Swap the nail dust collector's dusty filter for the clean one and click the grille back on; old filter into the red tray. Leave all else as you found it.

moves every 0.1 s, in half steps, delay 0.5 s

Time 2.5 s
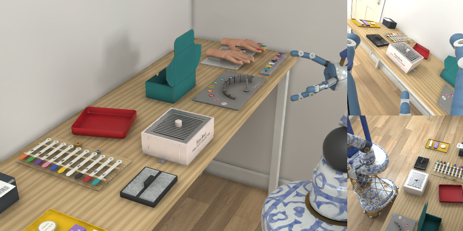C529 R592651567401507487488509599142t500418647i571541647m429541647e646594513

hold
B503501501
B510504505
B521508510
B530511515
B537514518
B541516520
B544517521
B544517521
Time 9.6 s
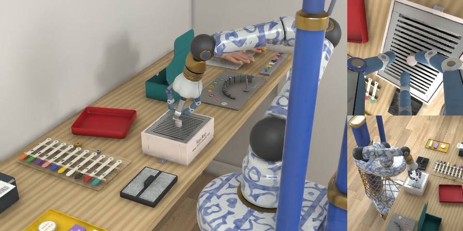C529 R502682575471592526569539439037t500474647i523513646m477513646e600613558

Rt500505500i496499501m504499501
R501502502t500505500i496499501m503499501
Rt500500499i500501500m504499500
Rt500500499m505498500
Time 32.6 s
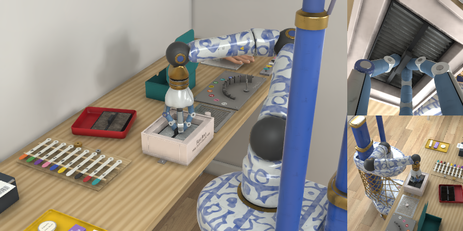C529 R503693574500600502587501451010t500482646i507508643m492508644e584626575

Rt500490500i509503502m491503502
R500498500t500494500i504501501
R500486500t500499500i502500501m497501501
R500472500t500506499i494496498m506496498
R500464500t500516495i483490492m518489492
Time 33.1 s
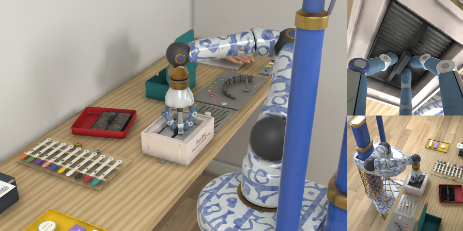C529 R503693574500600502587501451026t500475646i516511645m484511645e584626575

R500464500503500501500t500500501i501501501m499501501
R503470505509502504500t500499501i503501501m497502501
R508474514517504509500t500495503i511506504m489507504
R518480527523504512500i506503502e541494478
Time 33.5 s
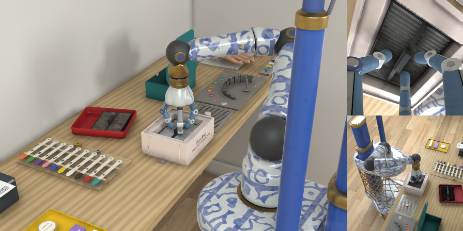C529 R503690574500600502587501451037t500470646i521513646m478513646e584625574

R526484540529504513500m496502501e552498474
R533488552532506516500e561502469
R538490561532506516500e564508467
R540494567529506513500e562516471
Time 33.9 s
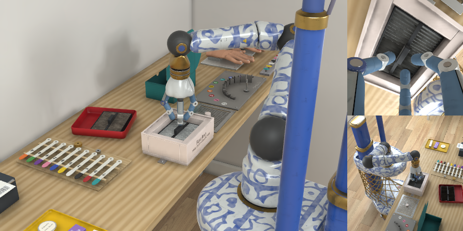C529 R503683576496599509586508450031t500473646i519511645m481511645e587621571

R541498569526506513500e556522474
R540502567525504511500e552526474
R537504562525504511500e546526475
R535508559523506512500e543532479
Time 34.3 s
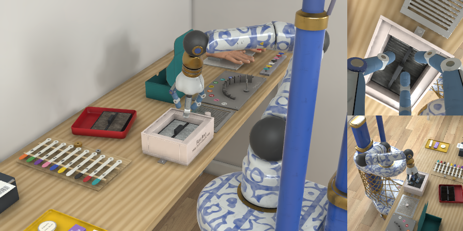C529 R510680588486594532582529451036t500473647i523513647m477513646e600622564

R534512557518506510500
R528516551505504509500
R524518544491504505500
R523526540478502506500
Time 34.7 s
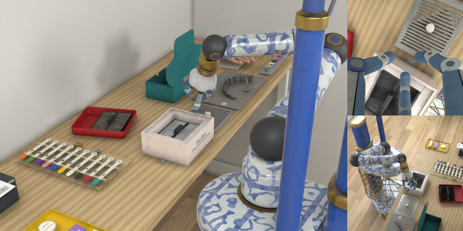C529 R519680604480584550577545455036t500473647i523513647m477513646e612627558

R520534537469500507500
R515538529466500506500e494538522
R509538520466500506500e491540524
R503530510475500505500
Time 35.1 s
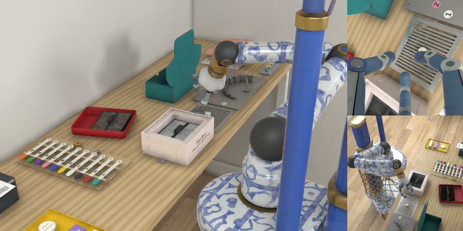C529 R525683615477581554572552454036t500473647i523513647m477513646e617633556

R502518503483500503500
R500508500
R500504500
hold
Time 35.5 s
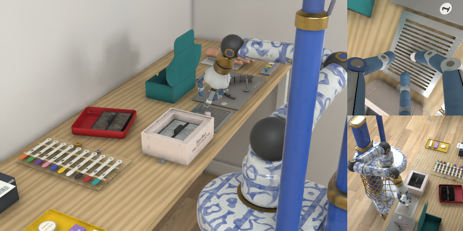C529 R528691621473589536570544443036t500473647i523513647m477513646e617639559

hold
R500510500
R500524500
R500536500
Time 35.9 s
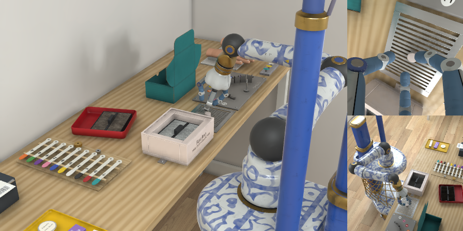C529 R529694621471592526569539439036t500473647i523513647m477513646e616644562

R500542500t500503500i497499500m502499500
R500534500t500505500i496498500m504498500
R500520500t500505500i496497500
R499510498t500505500i496497500m504498500
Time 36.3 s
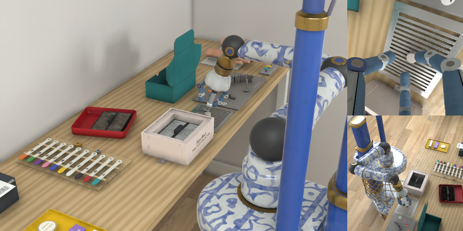C529 R529697621471592526569539439036t500473647i523513647m477513646e616645562

Rt500505500i496498500m504498500
Rt500505500i495499500
R501502502t500505500i495499500m504498501
Rt500505500i499501500
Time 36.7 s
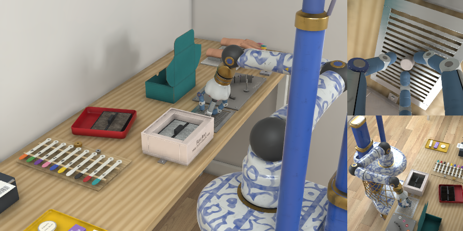C529 R529704621471592526569539439029t500478647i520511647m480512646e616648562

Rt500501500m504498500
Rt500509496i488494495m510495495
Rt500525484i468482476m530483477
Rt500538470i455475454m542476455
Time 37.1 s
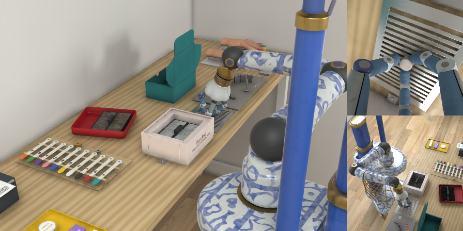C529 R529704621471592526569539439020t500483647i517508647m483509646e617648562

Rt500540465i454475446m545475447
R500498500t500538467m544475448e499508503
R500490500t500530475m545475447
R500474500i455475446
R499446498t500530476
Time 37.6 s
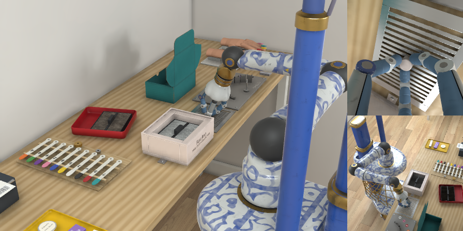C529 R529705621471592526569539439015t500486646i515507646m486507646e617648562

R497422495
R490412487i454476445m545476446e489458497
R485418479
R475444466
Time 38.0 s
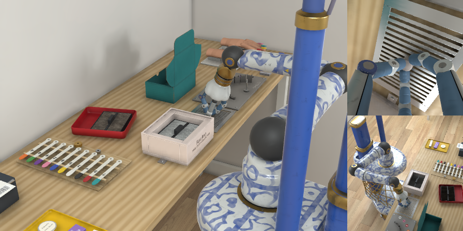C529 R529703621471592526569539439010t500492642i514507646m486507645e617647562

R466472455
R456490442
R448498428t500530477m546477445e482482506
R443500420e478484510
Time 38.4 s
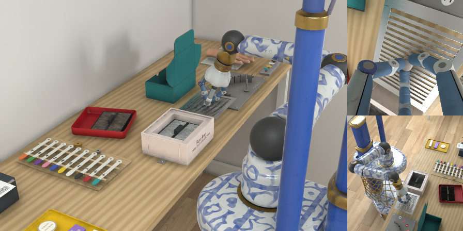C529 R528689620471592526569539439010t500492642i514507646m486507645e615640562

R444500421
R444500421t500529478i454477444
R444500421
R446502425e454472516
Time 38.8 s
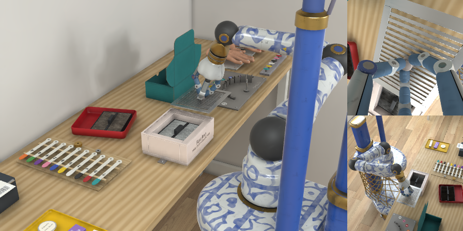C529 R519681608471592526569539439010t500492642i514507646m486507645e612632561

R453506432e454478516
R467508452t500528478i453477443m546477444e467484510
R481510472e476492507
R490506487
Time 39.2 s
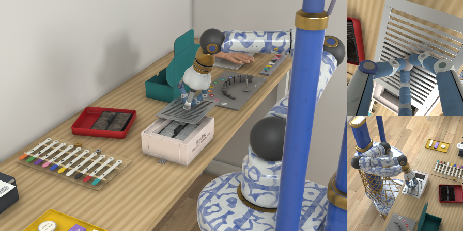C529 R506681590471592526569539439010t500493642i514507646m486508645e604625564

Rt500527479i453477442m546477443
hold
hold
R515498494501498509500
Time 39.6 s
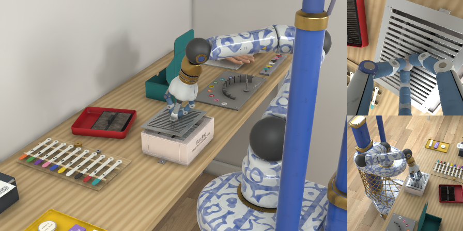C529 R497683577471592526569539439010t500493642i514507646m486508645e596621566

R526498489503498517500t500526481i453477441m547477442
R524502493503500512500
R511506498500500504500
R505504501
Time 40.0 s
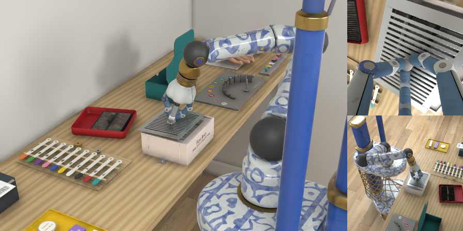C529 R497683576471592526569539439010t500493642i514507646m486508645e596621567

R510502501
R510500501t500525482i453477440m547477441
R506500503499500498500
R501506502501500495500
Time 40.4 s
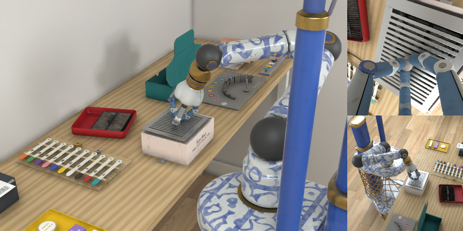C529 R501684575463589527566545440010t500493642i514507646m486508645e604625563

R497510499503500489500t500525483i453477439m547477440
R497512499502500492500
R500514500
R500520500t500524484i453477438m547478439
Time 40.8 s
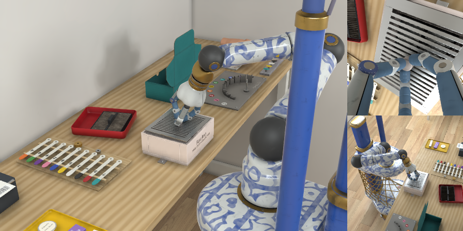C529 R502684575463589527566545440010t500493642i514507646m486508645e607626562

R500524500t500532471i455475447m544475448
R501526502
R499528503
hold
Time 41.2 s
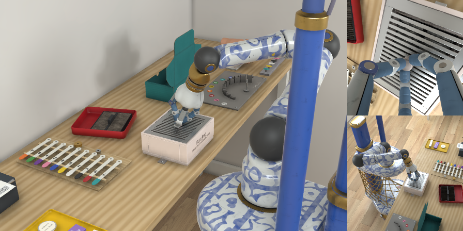C529 R502686575467590528568543441010t500493642i514507646m486507645e603624563

R499524503
R499518503e496512509
R499510503
R499506503
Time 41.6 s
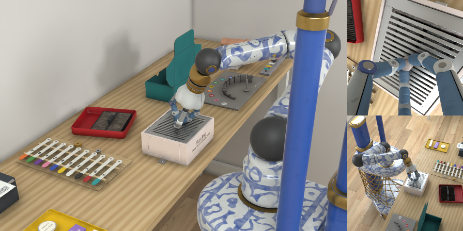C529 R502687575467590529568544442010t500492642i514506645m486506645e604624563

R499502503
R499500503
hold
Rt500532473
hold
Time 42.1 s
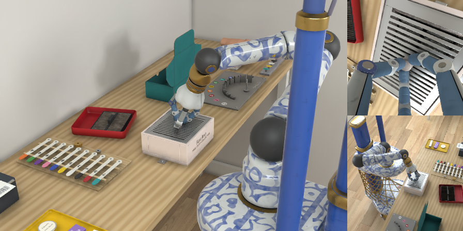C529 R502687575467590528568543441010t500492642i514506645m486506645e604625564

hold
R501498502
R501496502
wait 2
R499498503t500518489i471484479m528484479
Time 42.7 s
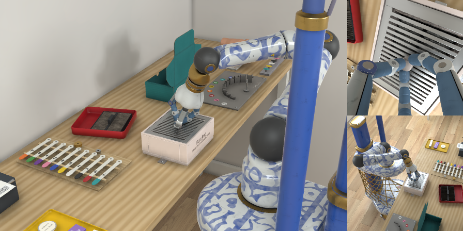C529 R502686575468591528569542441010t500492642i514507645m486507645e603624564

R499500503t500499500i499500500m501500500
Ri501500500m499500500
Rt500498500i501500500m499500500
Rt500497500i501500499m499500499
R500500500t500496501i501501499m499500499
R500486500t500486504i508505500m493504500
R500470500t500475505i513508500m487509500
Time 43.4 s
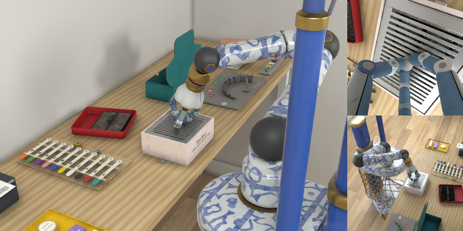C529 R502686575468590528569543441012t500492642i515508646m484508646e603624564

R500456500504502502500t500474504i516510501m484511501
R500444500510502506500t500477502i517510501m484511501
R502424499518502510500t500481500i517510500m484510500e515482475
R502408499523504515500t500482500i517510500m484509500e518480468
R499402498525504515500t500482500i517510500m483510500e517478466
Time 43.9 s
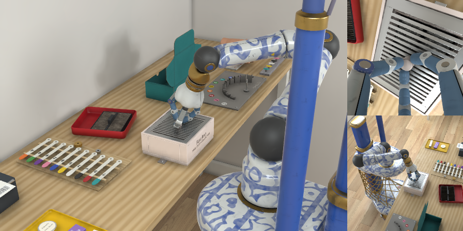C529 R502685575468590528568543441020t500487643i518509646m481509646e603624563

R499408498526504513500t500482500i517510500m483510500e512478470
R500424500523504512500t500481500i516510500m483510500e511484475
R500442500519504512500t500481500i516510500m484509500e509488481
R502458499515504510500t500486500i515509499m485508499e508492486
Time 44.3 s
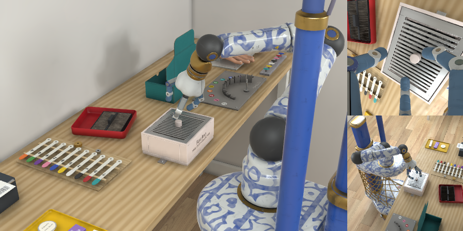C529 R502672575464587535566550443068t500457647i536520647m464521647e606620559

R500472500510502506500t500490499
R500486500506500503500t500495500
Rm499501500
hold
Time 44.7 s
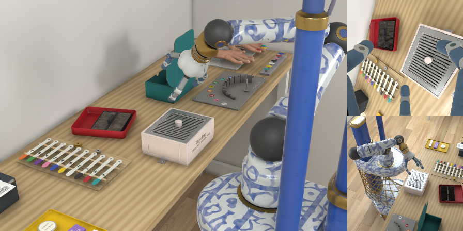C529 R502650575457573553557567453120t500431647i559534647m441534647e609615551

hold
hold
hold
hold
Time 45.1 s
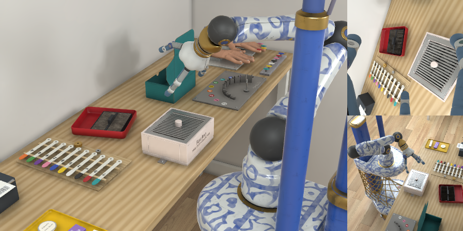C529 R502645575455568558554573457142t500419646i571541646m429541646e610614550

hold
hold
hold
hold
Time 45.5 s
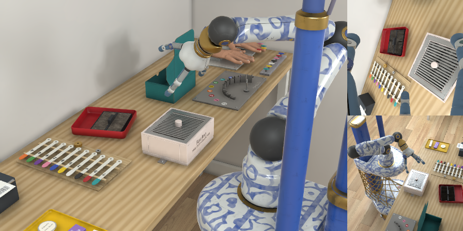C529 R502645575455567558554573458142t500418647i572541646m429541646e610614550

hold
hold
hold
hold
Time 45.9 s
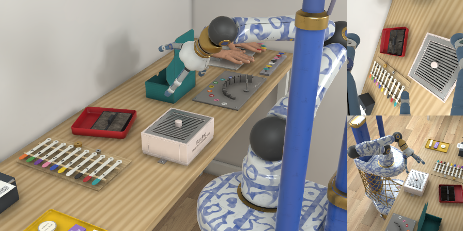C529 R502645575455567558554573457142t500418647i572541646m429541646e610614550

done
